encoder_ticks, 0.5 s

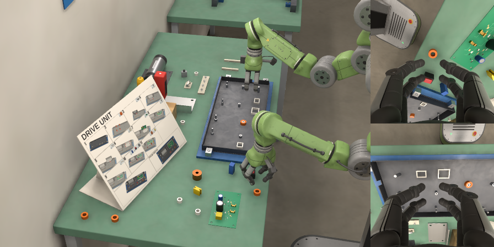R joints 20 -5 45 74 116 153 5, 471 -339 119, 0 1 -100, -2 100 1, 27, tips 18 -21 147, 18 22 147, -18 21 146, -18 -21 146. L joints -4 -27 41 96 138 133 -12, 399 143 67, 7 -12 -99, 87 50 0, 29, tips 18 22 146, 18 -23 147, -18 -23 147, -18 23 147. Torso joints 814. Base. Camera 356 1403 1246, 18 -77 -61, -98 -21 -2
2278,1994,2560,2894,3373,3785,2103,27,18,-21,147,18,22,147,-18,21,146,-18,-21,146,1997,1744,2515,3139,3616,3562,1906,29,18,22,146,18,-23,147,-18,-23,147,-18,23,147,814,0,0,2048

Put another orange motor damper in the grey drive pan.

2278,1994,2560,2894,3373,3785,2103,27,19,-21,147,18,23,147,-18,22,146,-18,-22,146,1995,1753,2489,3145,3627,3537,1979,29,18,22,146,18,-23,147,-18,-23,147,-18,23,147,814,0,0,2048
